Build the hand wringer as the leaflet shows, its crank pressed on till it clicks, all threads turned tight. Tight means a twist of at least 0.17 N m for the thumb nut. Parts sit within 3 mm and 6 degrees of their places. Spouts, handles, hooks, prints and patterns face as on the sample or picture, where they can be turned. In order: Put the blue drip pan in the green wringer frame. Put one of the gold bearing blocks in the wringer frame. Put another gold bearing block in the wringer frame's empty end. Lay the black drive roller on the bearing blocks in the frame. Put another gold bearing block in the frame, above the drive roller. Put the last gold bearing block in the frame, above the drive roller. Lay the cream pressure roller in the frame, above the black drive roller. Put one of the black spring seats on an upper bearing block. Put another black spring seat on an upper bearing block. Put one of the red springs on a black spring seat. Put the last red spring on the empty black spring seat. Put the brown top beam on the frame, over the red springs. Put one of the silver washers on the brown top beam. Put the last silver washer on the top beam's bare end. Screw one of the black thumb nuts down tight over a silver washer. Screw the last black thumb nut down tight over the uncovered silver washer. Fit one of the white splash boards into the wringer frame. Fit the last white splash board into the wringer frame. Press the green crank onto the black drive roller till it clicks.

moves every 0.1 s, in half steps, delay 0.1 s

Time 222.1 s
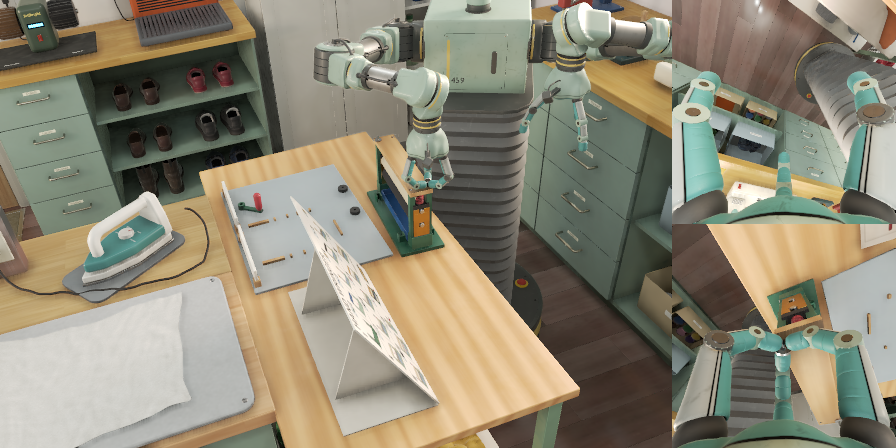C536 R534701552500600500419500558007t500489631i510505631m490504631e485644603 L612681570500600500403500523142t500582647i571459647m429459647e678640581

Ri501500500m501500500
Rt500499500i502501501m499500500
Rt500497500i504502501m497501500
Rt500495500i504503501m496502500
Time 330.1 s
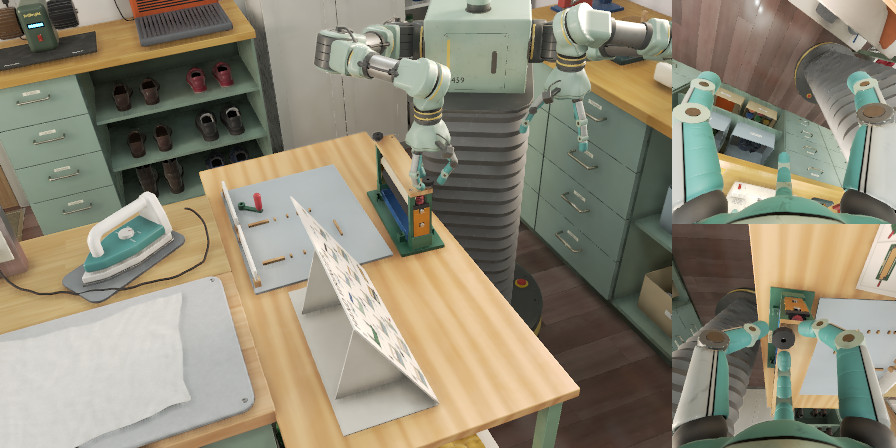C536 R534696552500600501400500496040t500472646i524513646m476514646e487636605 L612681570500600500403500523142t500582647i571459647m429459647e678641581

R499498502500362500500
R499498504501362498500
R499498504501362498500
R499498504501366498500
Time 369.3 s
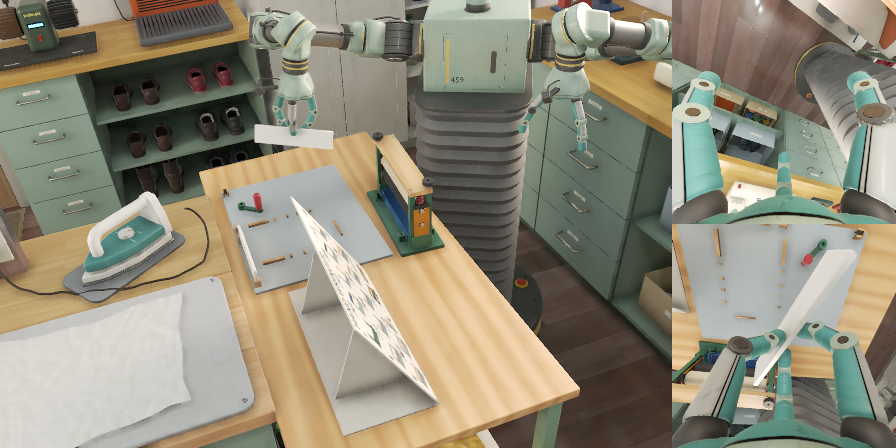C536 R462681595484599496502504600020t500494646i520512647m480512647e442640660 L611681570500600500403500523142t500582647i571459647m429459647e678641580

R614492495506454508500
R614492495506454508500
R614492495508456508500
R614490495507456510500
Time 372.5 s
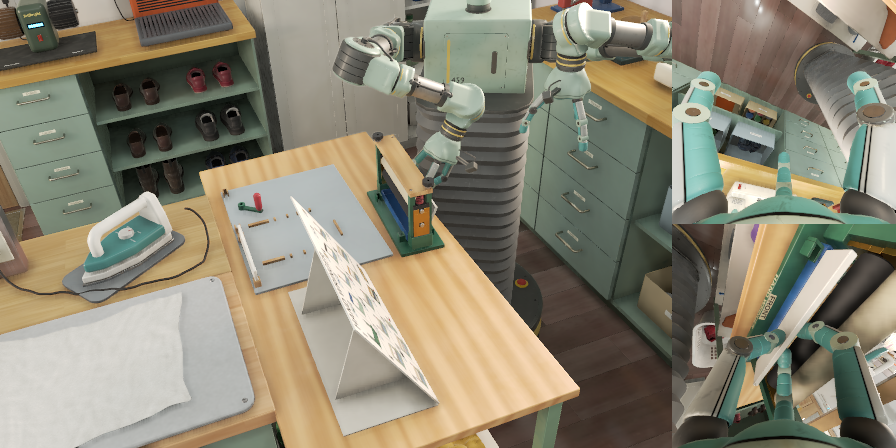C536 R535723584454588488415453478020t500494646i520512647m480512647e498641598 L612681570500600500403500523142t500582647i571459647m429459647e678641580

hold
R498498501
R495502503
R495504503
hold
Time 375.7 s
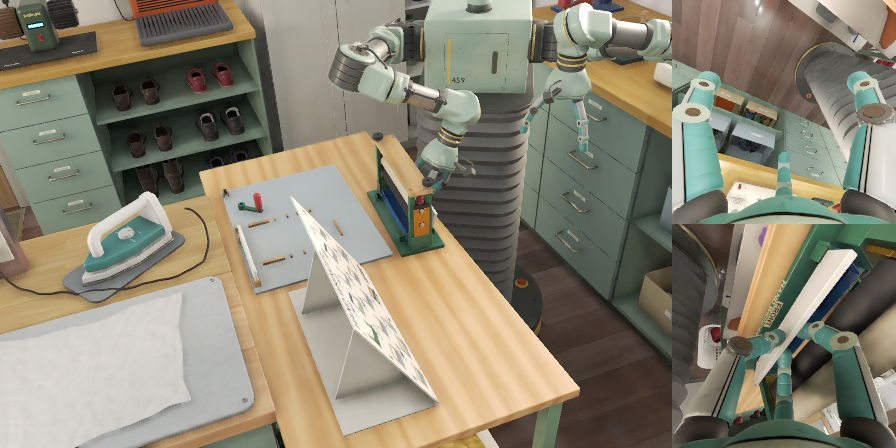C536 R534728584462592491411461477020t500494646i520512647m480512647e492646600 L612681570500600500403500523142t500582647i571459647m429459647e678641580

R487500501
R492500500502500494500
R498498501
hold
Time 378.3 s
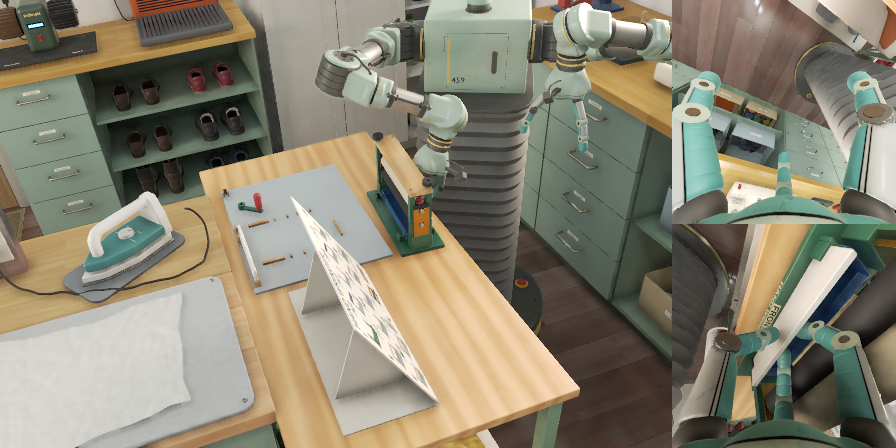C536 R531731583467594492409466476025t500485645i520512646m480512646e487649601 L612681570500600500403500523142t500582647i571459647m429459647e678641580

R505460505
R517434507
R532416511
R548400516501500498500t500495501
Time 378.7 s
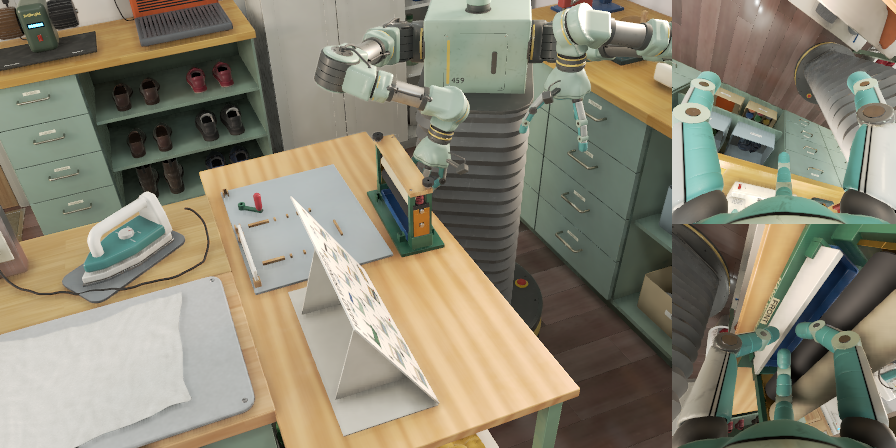C536 R534722584467594492409466476026t500485645i521512647m479512646e488644602 L611681570500600500403500523142t500582647i571459647m429459647e678641580

R555388518
R553380517501500496500t500495501
R543380518502500494500
R502390515503498490500
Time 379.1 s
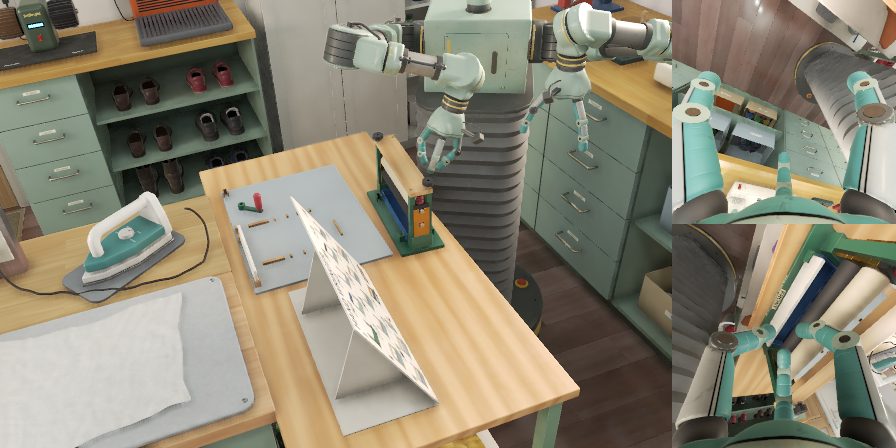C536 R543702586469595492408468476030t500480646i521512647m479512646e494631604 L612681570500600500403500523142t500582647i571459647m429459647e678641581

R455408512503500490500
R407442507503500490500
R379476503502500492500
R368502498502498492500
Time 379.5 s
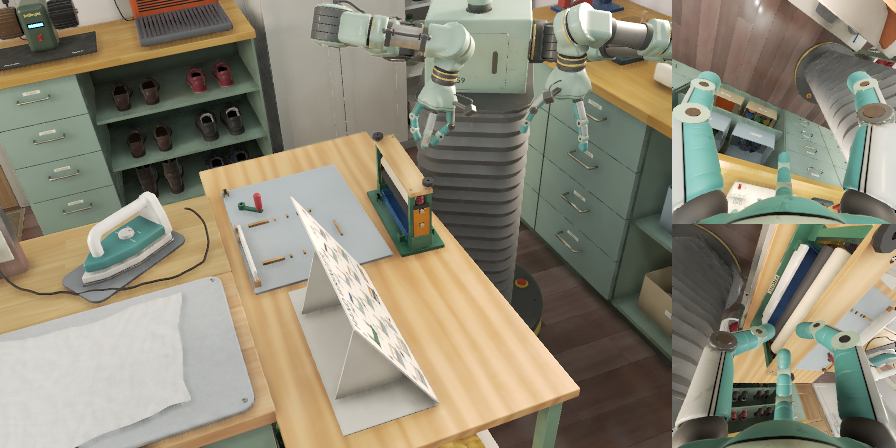C536 R532691587475597494407474475030t500479647i521512647m479512646e480624614 L612681570500600500403500523142t500582647i571459647m429459647e678641580

R366510495502498492500e391530575
R368512496502498492500
R370514497502500492500
R368514496502500494500
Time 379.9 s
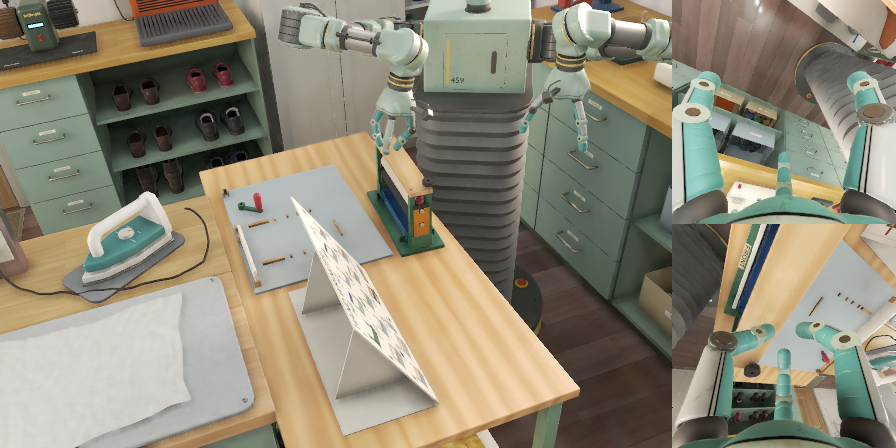C536 R508693586480598495406479474030t500479647i521512647m479512646e462629628 L611681570500600500403500523142t500582647i571459647m429459647e678641581

R368514496502500494500
R368512496502500492500
R370514498502500492500
R370512497502498492500
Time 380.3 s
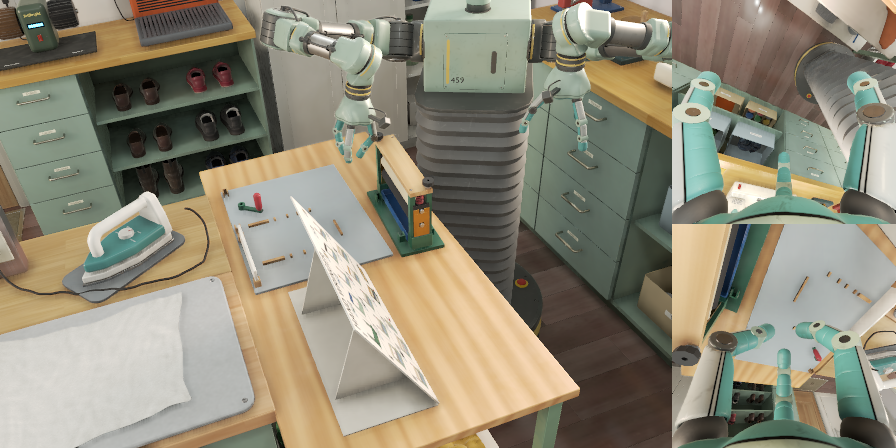C536 R486696585485599496405485474030t500479647i521512647m479512646e451634643 L611681570500600500403500523142t500582647i571459647m429459647e678641580

R370514497502498494500
R370512497502498494500
R370512497502500494500
R370512497502500492500
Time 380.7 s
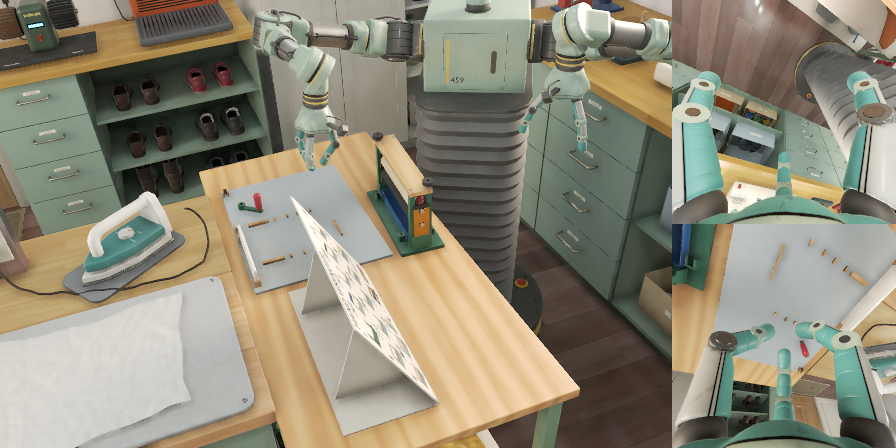C536 R463699584490599498404489473030t500479647i521512647m479512646e445639652 L611681570500600500403500523142t500582647i571459647m429459647e678641580

R371512495502500492500
R370514497502498492500
R370512497502498494500
R370512497502498494500
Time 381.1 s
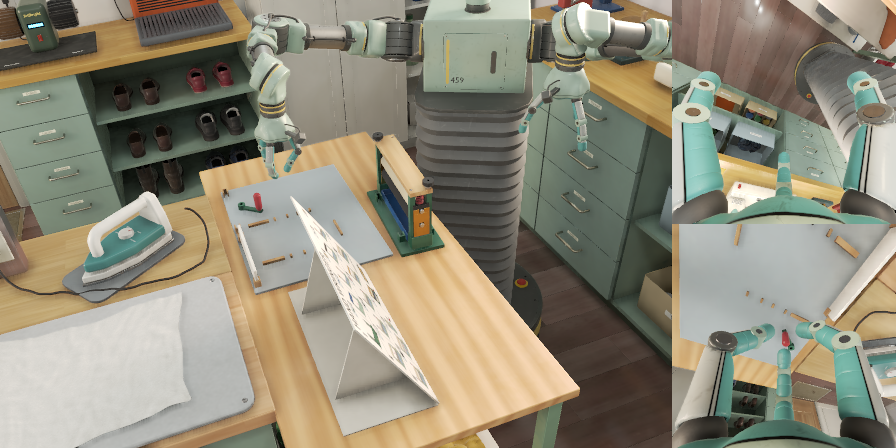C536 R440701583495600499404495472030t500479647i521512647m479512646e443642655 L611681570500600500403500523142t500582647i571459647m429459647e678641580

R374512496500498494500
R389510496500500494500
R407508497
R434504498501500498500
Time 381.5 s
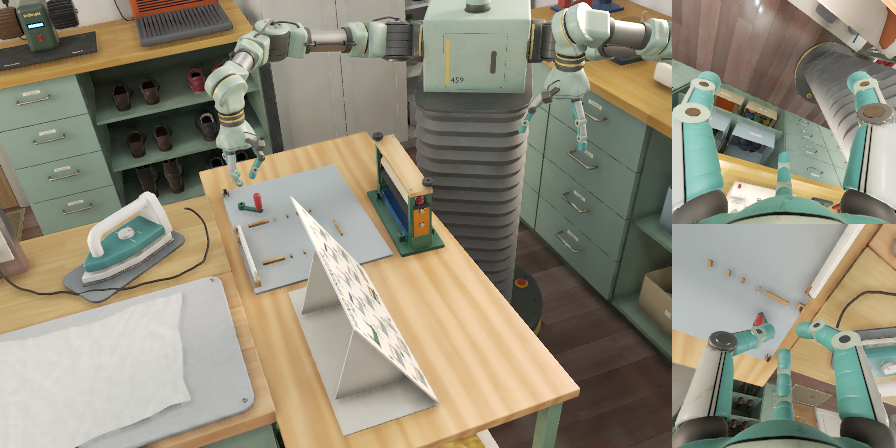C536 R419704582500600500404500472030t500479647i521512647m479512646e445644649 L611681570500600500403500523142t500582647i571459647m429459647e678641580

R454502500
R475498501
R487496503500500500500
R495496503
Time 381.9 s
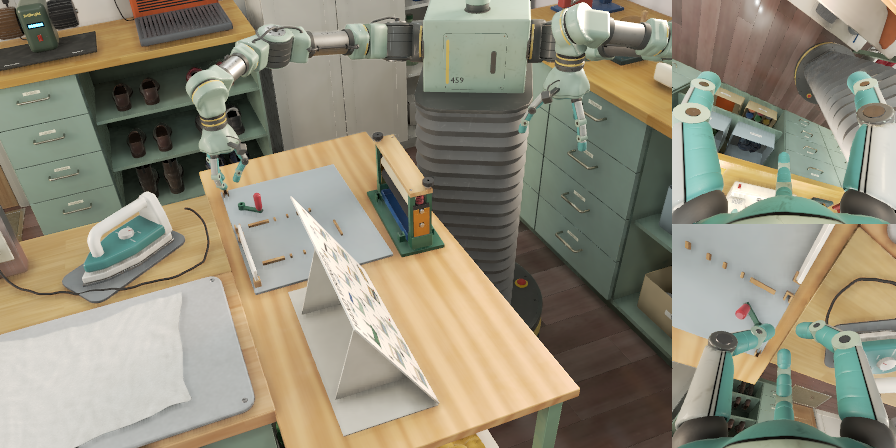C536 R412704582500600500404500472030t500479647i521512647m479512646e446645644 L611681570500600500403500523142t500582647i571459647m429459647e678641580

hold
hold
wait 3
R505496504
R508496502
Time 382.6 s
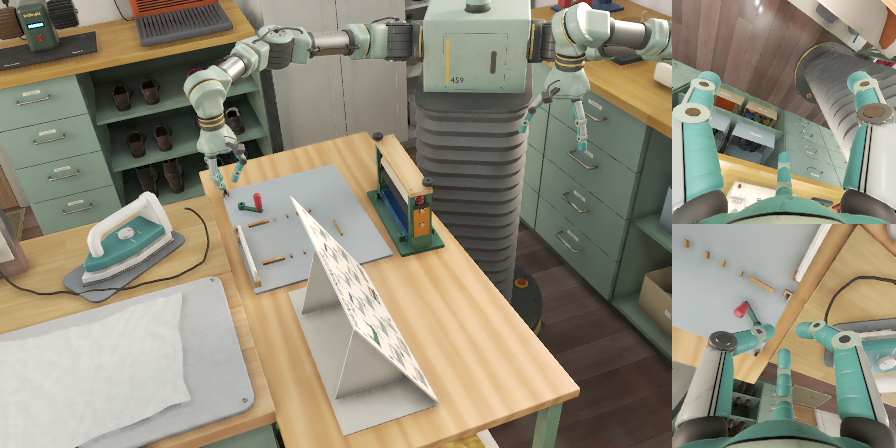C536 R412705582500600500404500472030t500479647i521512647m479512646e447646644 L611681570500600500403500523142t500582647i571459647m429459647e678641580

R508496502
hold
hold
hold
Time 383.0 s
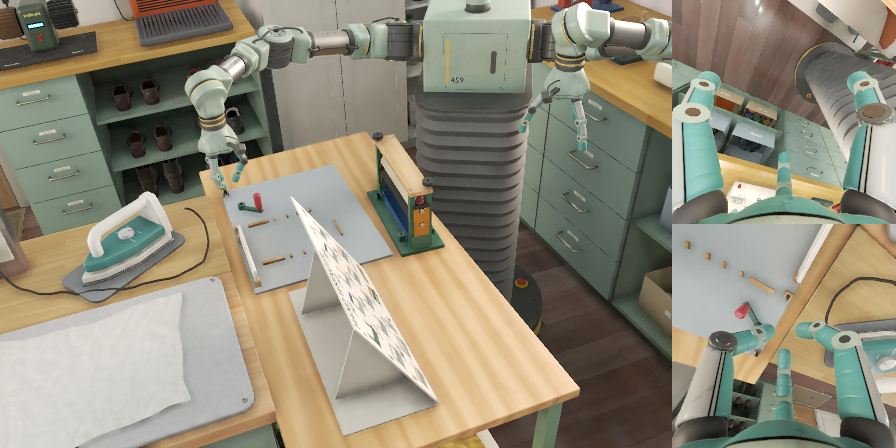C536 R413705581500600500404500472030t500479647i521512647m479512646e447646644 L611681570500600500403500523142t500582647i571459647m429459647e678641580

B504502501
B513507502
B525514504
B535521506
R510498488 B542525508
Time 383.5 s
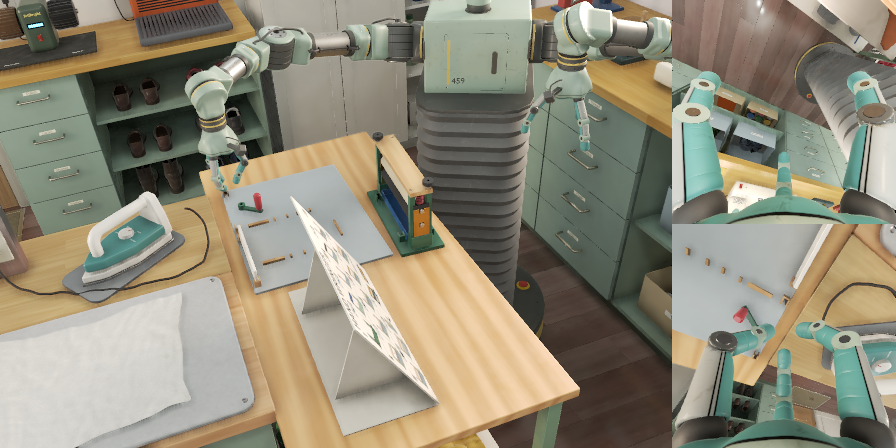C536 R415704575501600499404500471030t500479647i521512647m479512646e450646632 L613680565500600500402500522142t500582647i571459647m429459647e682641572

B544525508
B541523507
B533519506
B522512504
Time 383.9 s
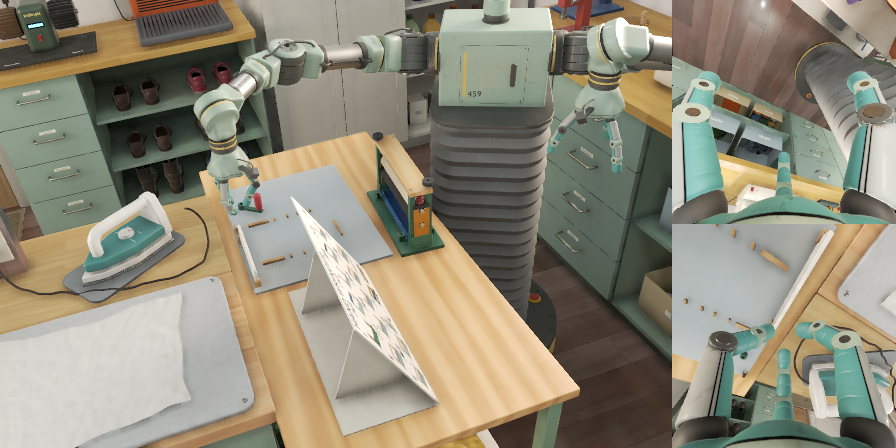C536 R424705549500600501405500469030t500479647i521512647m479512646e456645613 L623682543500600501402500520142t500582647i571459647m429459647e690641556

hold
hold
hold
hold
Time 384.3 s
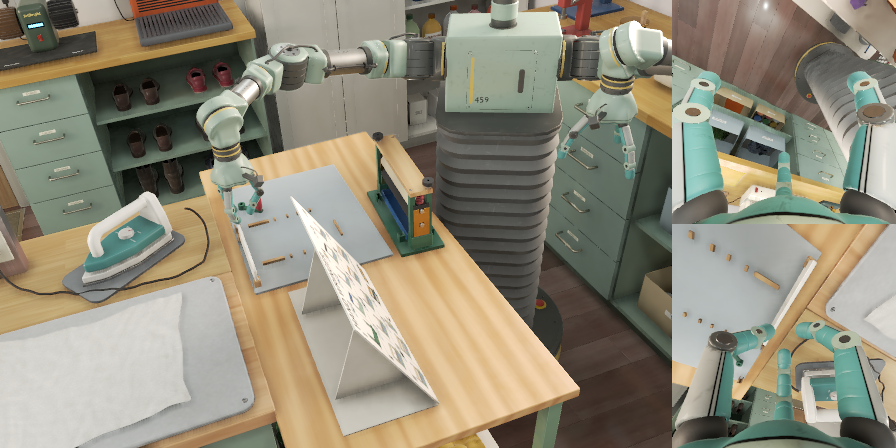C536 R425704546500600500405500468030t500479647i521512647m479512646e456645611 L624681542500600500402500519142t500582647i571459647m429459647e691641554

hold
hold
hold
hold
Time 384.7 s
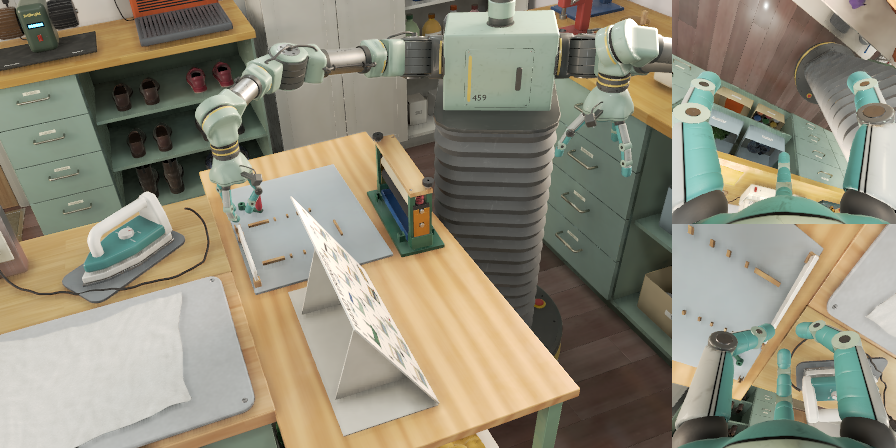C536 R425705545500600500405500468030t500479647i521512647m479512646e457646609 L624681540500600501402500519142t500582647i571459647m429459647e691641554

hold
hold
hold
hold
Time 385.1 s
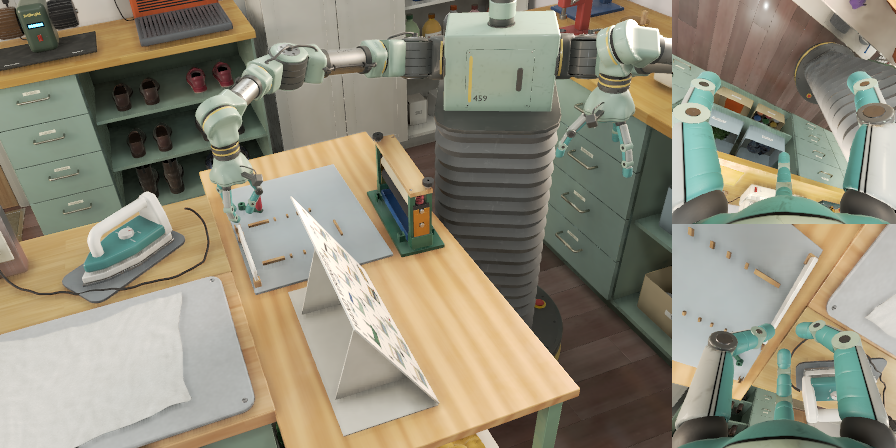C536 R425704546500600500405500468030t500479647i521512647m479512646e457645610 L624681541500600500402500519142t500582647i571459647m429459647e691641554

R504510501499500502500t500493500i503502500m497502500
R506522502499500504500t500490500i506503500m494503500
R505542505498500506500t500491500
R505554505498500508500
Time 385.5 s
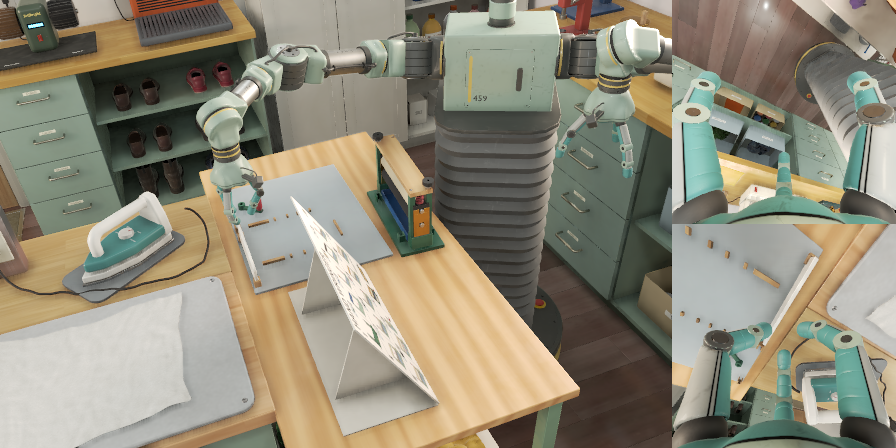C536 R425707546499600500405499468041t500472647i524514647m476514646e456647611 L624681541500600500402500519142t500582647i571459647m429459647e691641554

R503560503498500508500
R503558503498500508500
R504546501496500505500
R506532502496500505500
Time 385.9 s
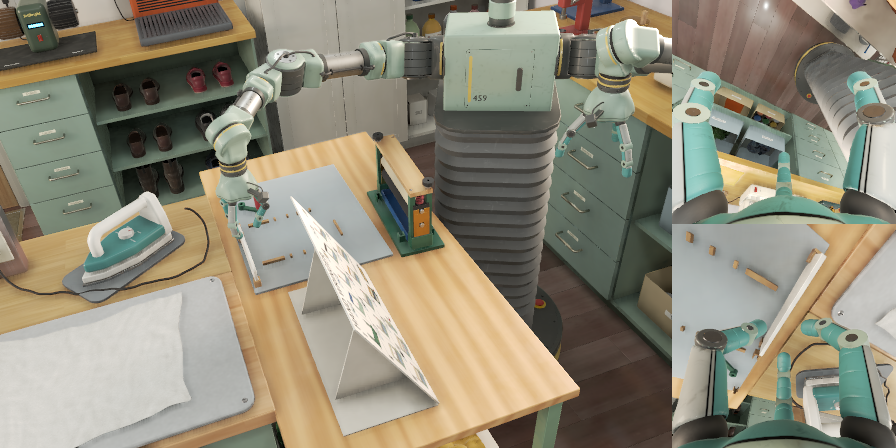C536 R425718546495600499405495468046t500469647i527515647m473515646e454652613 L624681541500600500402500519142t500582647i571459647m429459647e691641554

R505518504
R503508503
R503502503
R504500501
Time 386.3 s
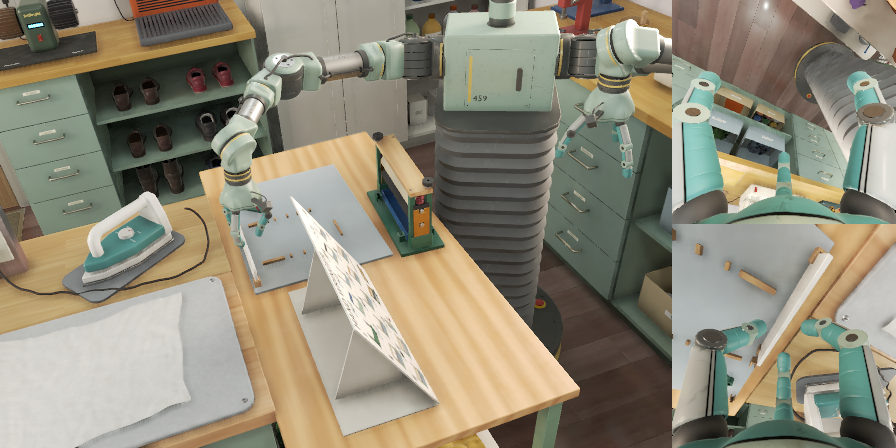C536 R426722546493600498405493469046t500469647i527515647m473515646e453653614 L624681541500600500402500519142t500582647i571459647m429459647e691641554

hold
hold
hold
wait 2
R501508504
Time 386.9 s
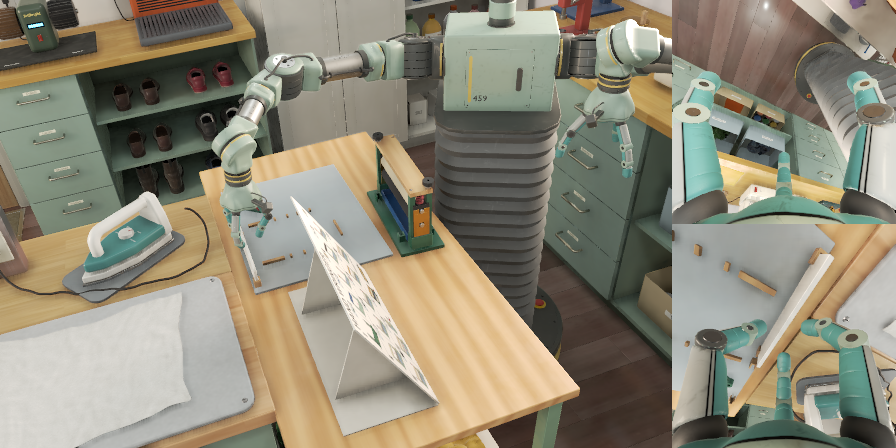C536 R426722546493600498405493469046t500469647i527515647m473515646e453654614 L624681541500600500402500519142t500582647i571459647m429459647e691641554

R499518504
R499532504
R499536504
R501534502
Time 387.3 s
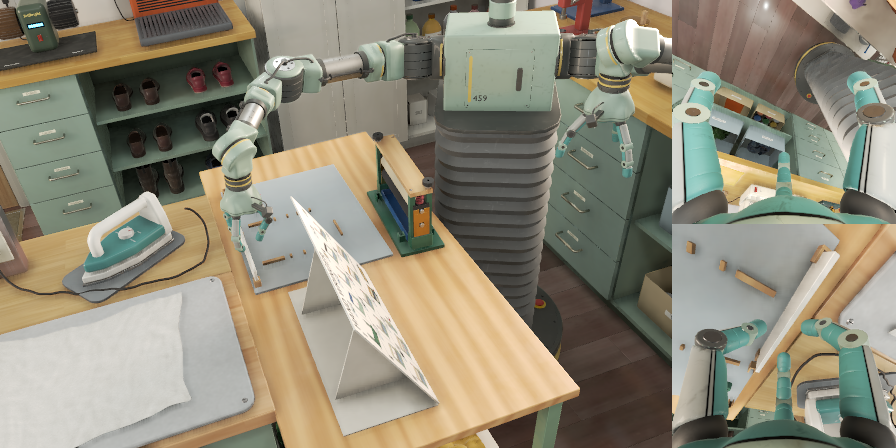C536 R425727546493600498405493469046t500469647i527515647m473515646e453656613 L624681541500600500402500519142t500582647i571459647m429459647e691641554

R501526502500500500500
R503516503
R503510503
hold
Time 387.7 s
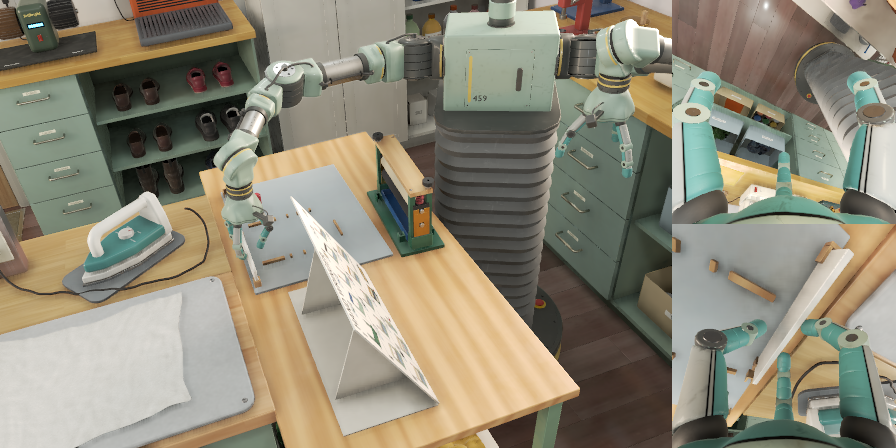C536 R425731546493600498405493469046t500469647i527515647m473515646e453658613 L624681541500600500402500519142t500582647i571459647m429459647e691641554

hold
hold
Rt500504502i497498501m503498501
Rt500504501
Rt500504501i496498500m504498500
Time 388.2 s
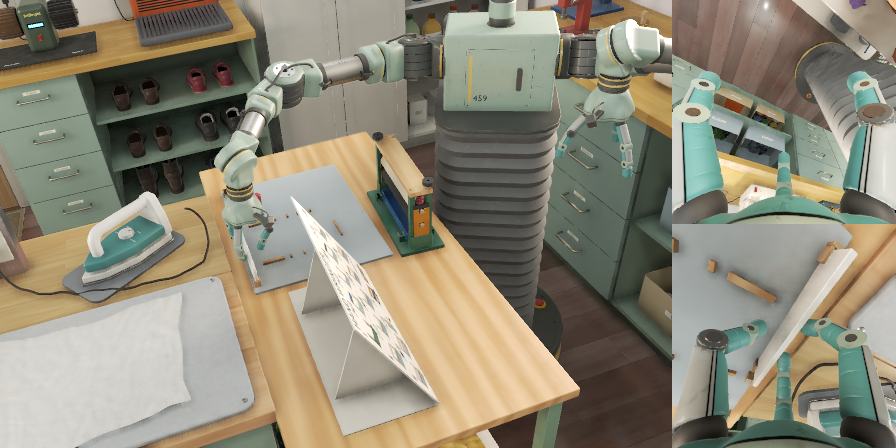C536 R425732546493600498405493469042t500472648i525514647m475514647e453659613 L624681541500600500402500519142t500582647i571459647m429459647e691641554

Rt500505501i495497499m505497499
Rt500505501
Rt500505501
Rt500506500m502499500
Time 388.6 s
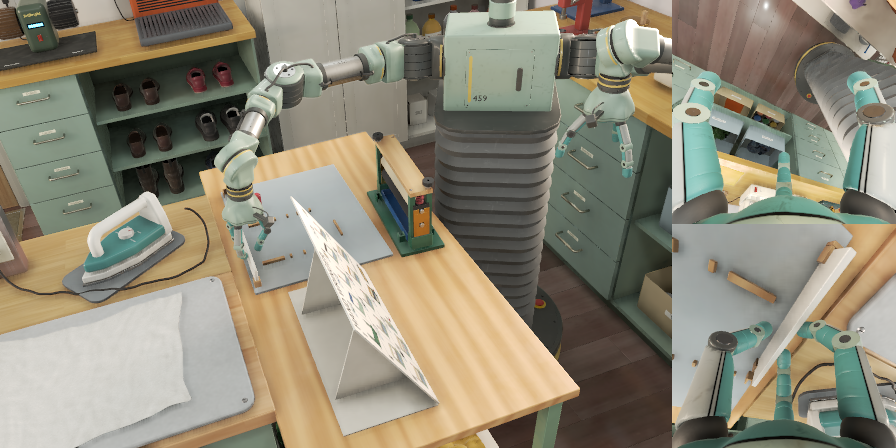C536 R425732546493600498405493469031t500477649i521512647m479512646e453658613 L624681541500600500402500519142t500582647i571459647m429459647e691641554

Rt500507499
Rt500508498
Rt500508498
Rt500508498
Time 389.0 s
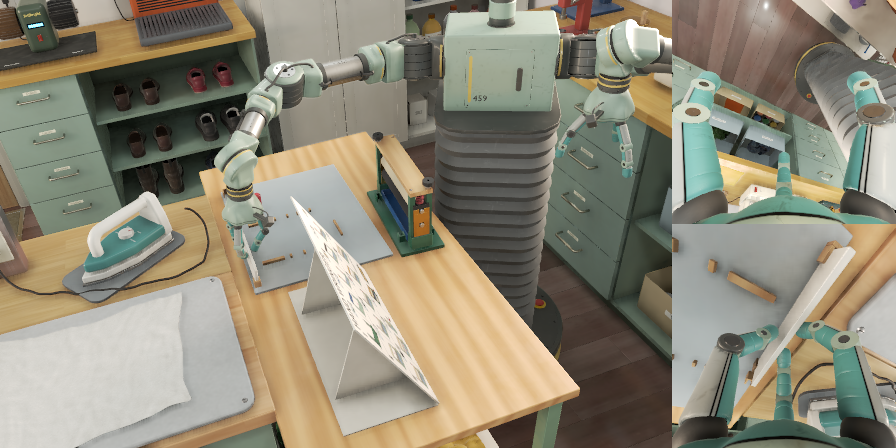C536 R425732546493600498405493469024t500486647i520512647m480511647e453658613 L624681541500600500402500519142t500582647i571459647m429459647e691641554

Rt500507498
Rt500507498
Rt500508497
Rt500508497i499499500
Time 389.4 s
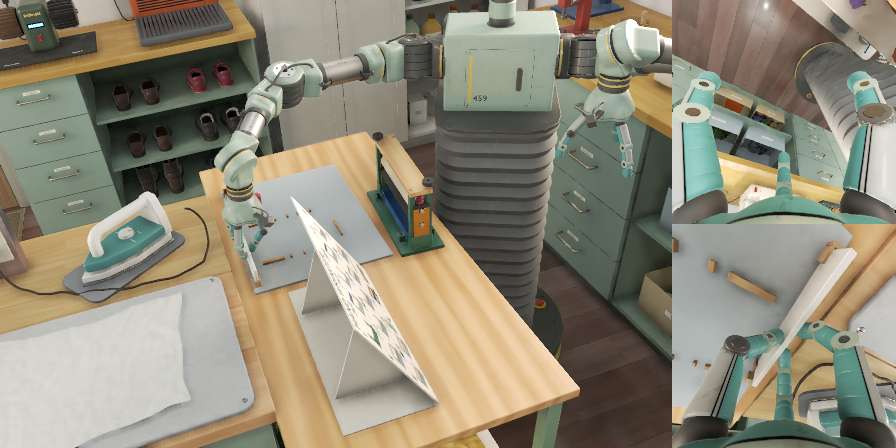C536 R425732546493600498405493469021t500492646i520513647m480513647e453659613 L624681541500600500402500519142t500582647i571459647m429459647e691641554

Rt500508496i498497500m500497499
Rt500509496i498495500m500495499
Ri498493500m501493499
Rt500509495i498492498m502492498
hold
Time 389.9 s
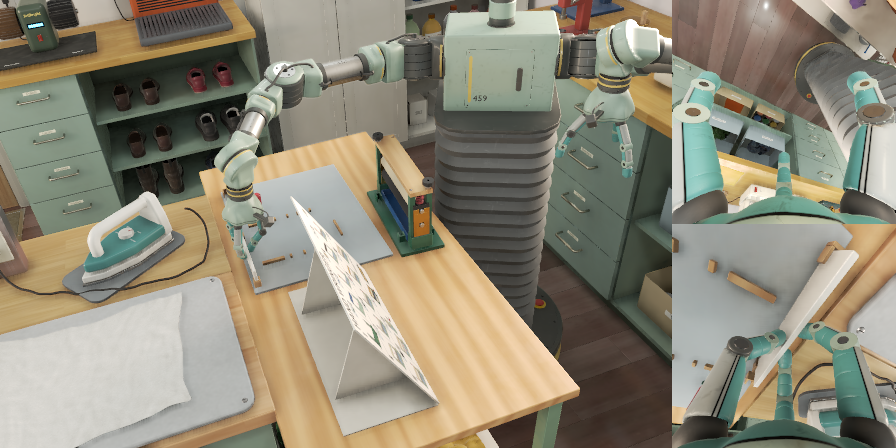C536 R425732546493600498405493469020t500494646i520513648m480513647e453658613 L624681541500600500402500519142t500582647i571459647m429459647e691641554

hold
R504484501
R504472501
R504460501
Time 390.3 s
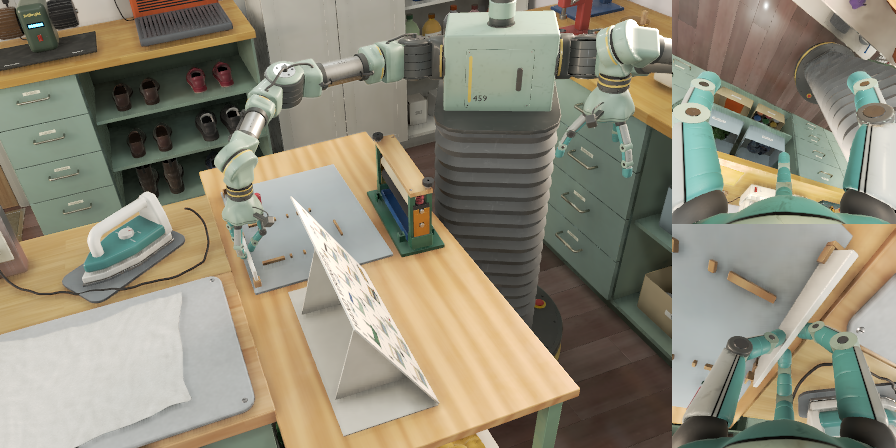C536 R425731546493600498405493469020t500494646i520512647m480512647e453658613 L624681541500600500402500519142t500582647i571459647m429459647e691641554

R503456503
R503456503
R503462503
R501472502
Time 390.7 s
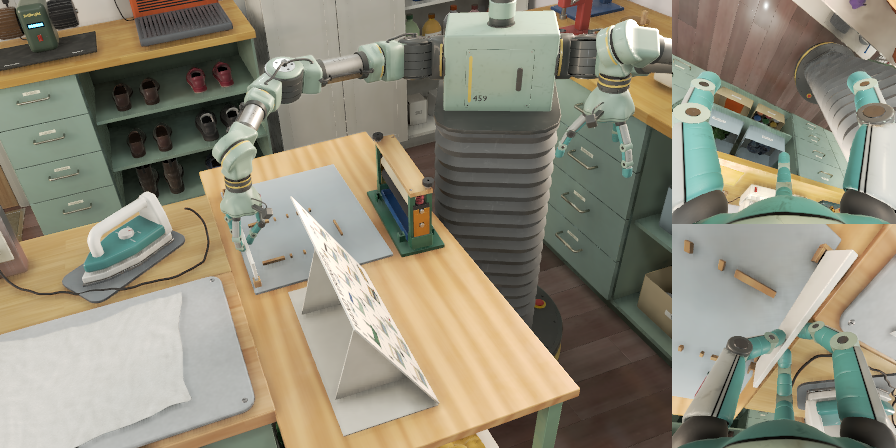C536 R425724546493600498405493469020t500494646i520512647m480512647e453654614 L624681541500600500402500519142t500582647i571459647m429459647e691641554

R501482502
hold
hold
hold
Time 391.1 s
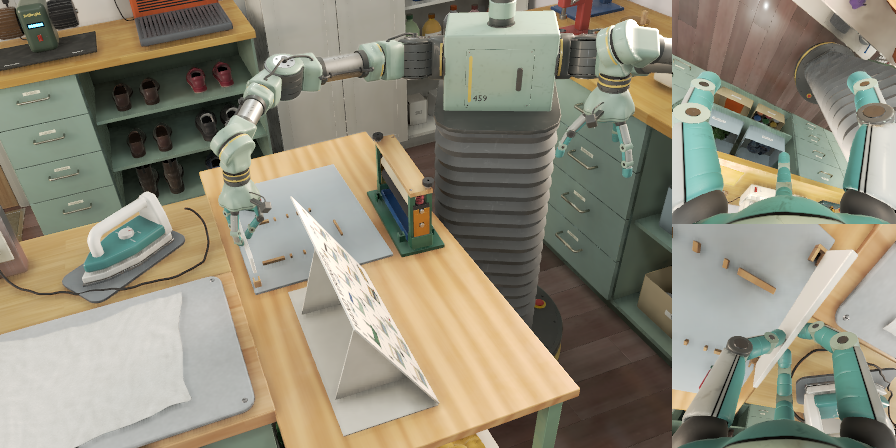C536 R425722546493600498405493469020t500494646i520512647m480512647e453654614 L624681541500600500402500519142t500582647i571459647m429459647e691641554

R509496505501506498500
R517494507501512498500
R524494509501524496500
R532492513499532496500
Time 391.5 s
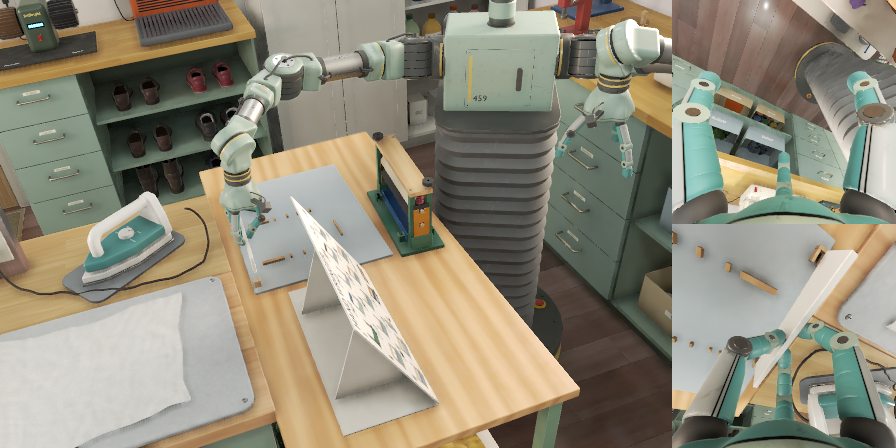C536 R427722547494600499403494475020t500494646i520512647m480512647e453653615 L624681541500600500402500519142t500582647i571459647m429459647e691641554

R537494515500538494500
R541492518500542492500
R543492518500546492500
R543492516502546492500
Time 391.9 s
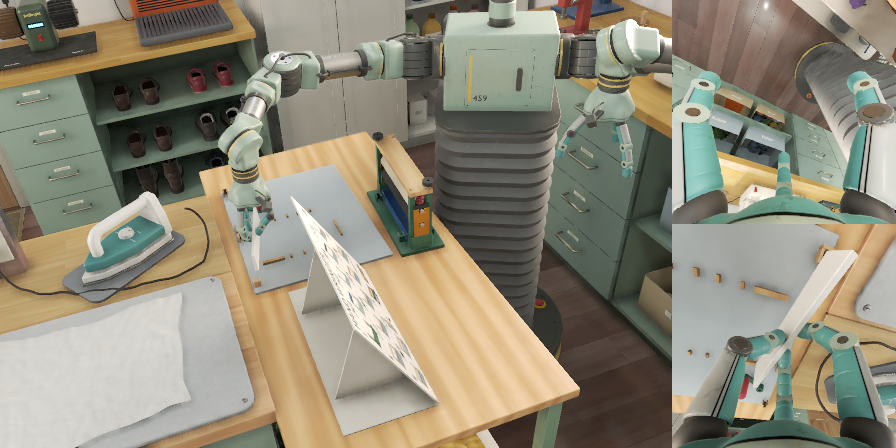C536 R433721549499600500400499499020t500494646i520512647m480512647e452653618 L624681541500600500402500519142t500582647i571459647m429459647e691641554

R543494516502546492500
R543494516502546492500
R543494518502546492500
R543492516504546493500
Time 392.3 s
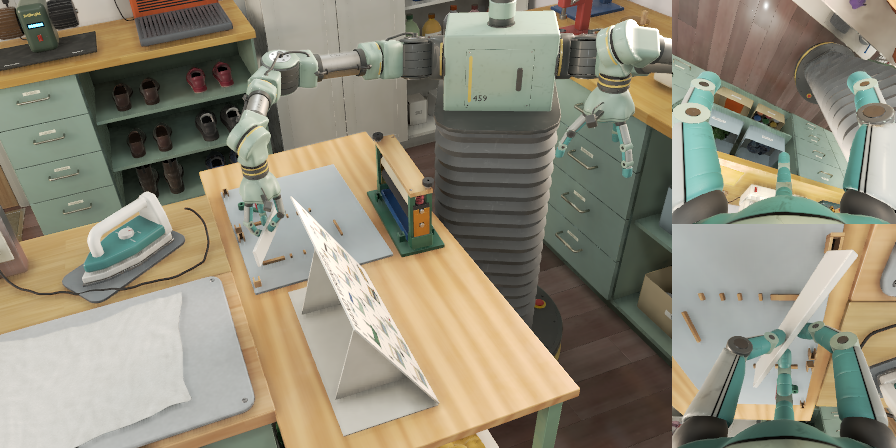C536 R440721552503600501404503527020t500494646i520512647m480512647e451654621 L624681541500600500402500519142t500582647i571459647m429459647e691641554

R543492518504546493500
R543492516506546493500
R543494516506546493500
R543494516506546493500
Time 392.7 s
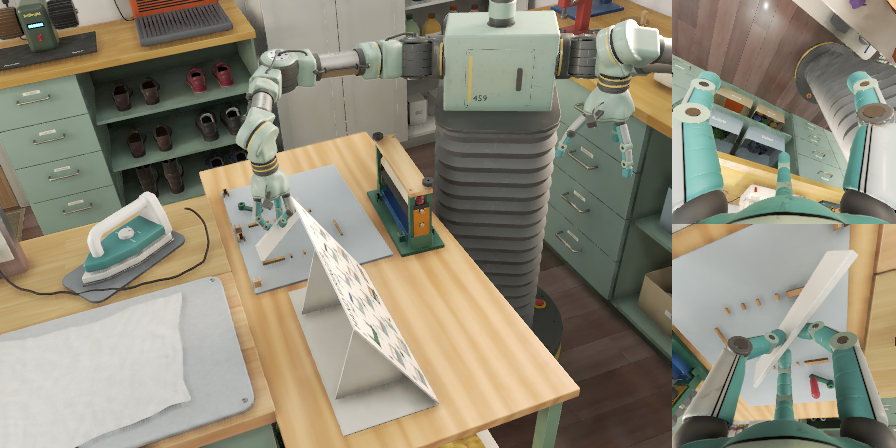C536 R447720554507600502415505552020t500494646i520512647m480512647e450654624 L624681541500600500402500519142t500582647i571459647m429459647e690641554

R543494518506546493500
R543492518506546493500
R543492516508546494500
R543492516508546494500
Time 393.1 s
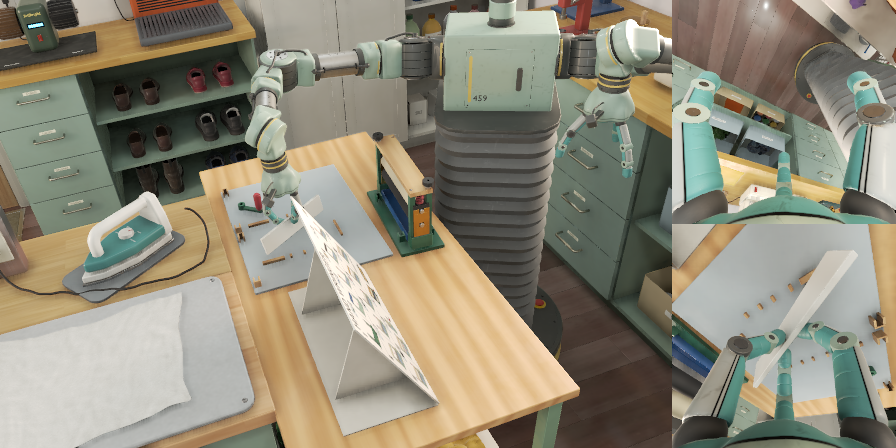C536 R455719557512599503433506574020t500494646i520512647m480512647e449655626 L624681541500600500402500519142t500582647i571459647m429459647e690641554

R543494516510546494500
R543494518510546494500
R543494516510546494500
R543494518510546494500
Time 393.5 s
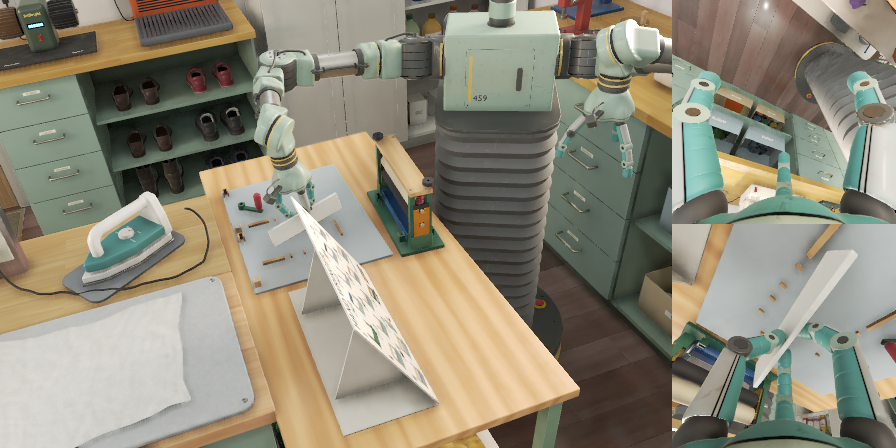C536 R462719560516599505456503590020t500494646i520512647m480512647e449656628 L624681541500600500402500519142t500582647i571459647m429459647e690641554

R543492516510546494500
R543492518512546495500
R543494516512546495500e501498498
R543494516512544495500
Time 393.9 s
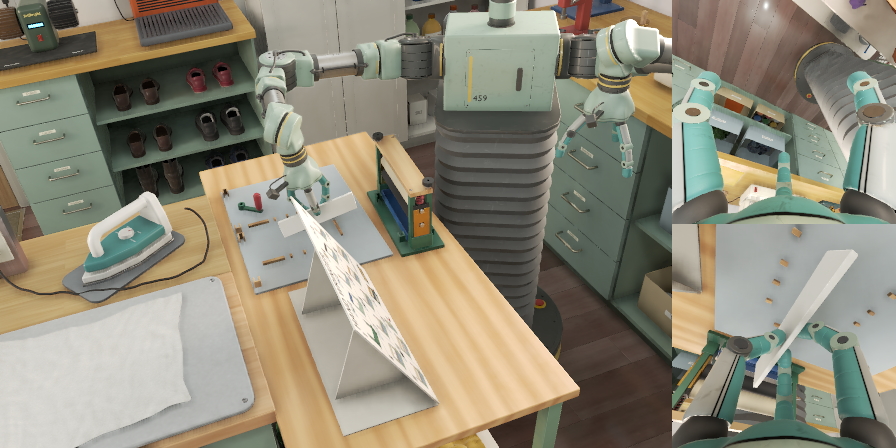C536 R469718563521598506482497598020t500494646i520512647m480512647e448657629 L624681541500600500402500519142t500582647i571459647m429459647e690641554

R541494516512544495500
R541492516514544496500
R543494518514546496500
R543494516514546496500
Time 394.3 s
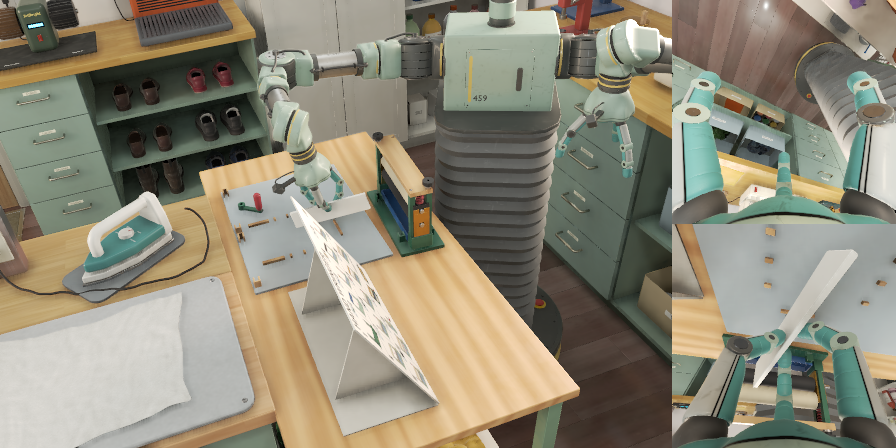C536 R476718565526596508509490599020t500494646i520512647m480512647e448657630 L624681541500600500402500519142t500582647i571459647m429459647e690641554

R543494518516544496500
R543494518516544494500
R543494518516544494500
R543494516516544496500
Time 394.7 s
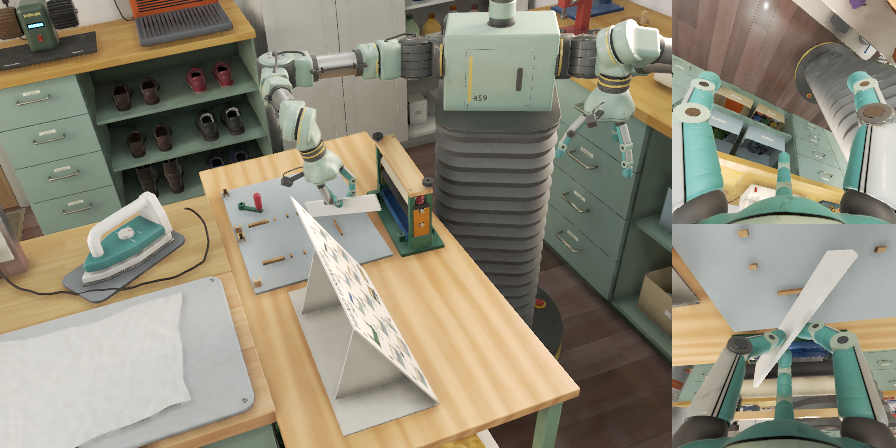C536 R484717568531595509535480592020t500494646i520512647m480512647e448658631 L624681541500600500402500519142t500582647i571459647m429459647e690641554

R541494516518544497500
R541494516518544497500
R543496516518542497500
R543496516518542497500
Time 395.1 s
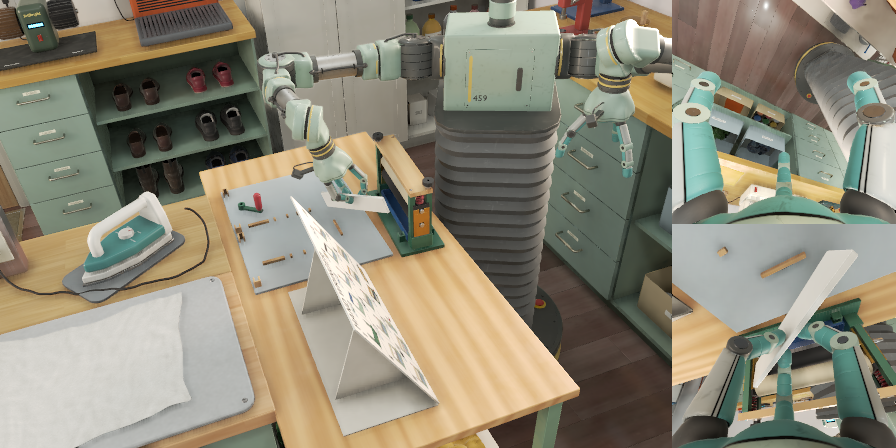C536 R491717571535593510557470577020t500494646i520512647m480512647e447659632 L624681541500600500402500519142t500582647i571459647m429459647e690641554

R543498518519542497500
R541498516519544497500
R543500516521542498500
R543502516521542498500
